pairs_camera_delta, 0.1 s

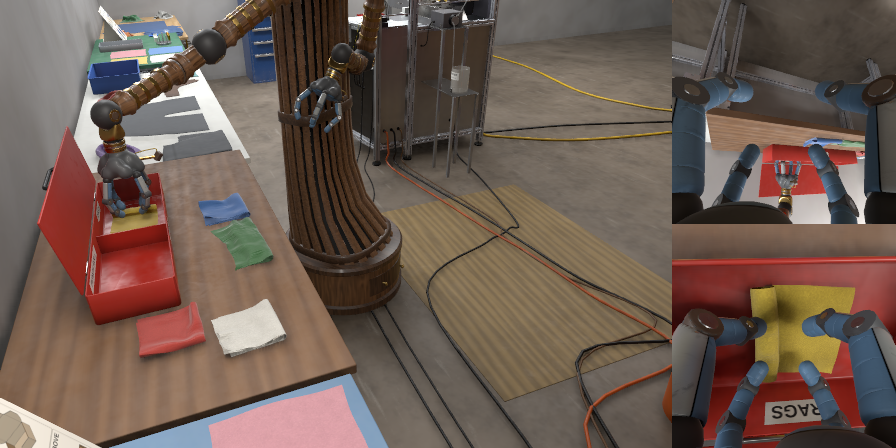R -620 -52 1513, 6 89 45, -43 43 -79, 62, tips 0 -40 179, 41 0 179, 0 41 179, -42 0 178. L -89 -397 1940, -40 91 7, 91 39 10, 99, tips 0 60 179, 59 0 179, 0 -59 179, -60 0 179. Base. Camera 1599, -3 -86 -51

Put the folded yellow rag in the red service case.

R: position x=+6 y=+12 z=-10 rotation rx=-0.9 ry=-0.1 rz=+0.1 grip=-8 thumb thumb_x=+0 thumb_y=+5 thumb_z=+0 index index_x=-4 index_y=+0 index_z=+0 middle middle_x=+0 middle_y=-4 middle_z=+0 ring ring_x=+4 ring_y=+0 ring_z=+0 | L: position x=+0 y=+0 z=+0 grip=+1 thumb thumb_x=+0 thumb_y=+0 thumb_z=+0 index index_x=+0 index_y=+0 index_z=+0 middle middle_x=+0 middle_y=+0 middle_z=+0 ring ring_x=-1 ring_y=+0 ring_z=+0 | base forward=+0 left=+0 turn_left=+0.0
